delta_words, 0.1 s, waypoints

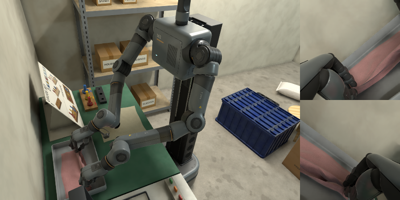R -323 885 708, -26 96 -12, -89 -28 -35, 0, tips 16 37 122, 24 51 125, 6 55 123, -13 41 59. L -233 883 525, -25 96 -12, 89 28 36, 0, tips 17 -32 122, 24 -49 124, 6 -48 122, -13 -42 59. Base. Camera 915, 3 62 79, 100 -5 0

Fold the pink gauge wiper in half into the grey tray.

R right 2 up 2 open 33t501483501i502520500m500517502r500500507 L right 2 up 1 near 1 open 33t500511502i502478501m500476502r500501508 B500500500
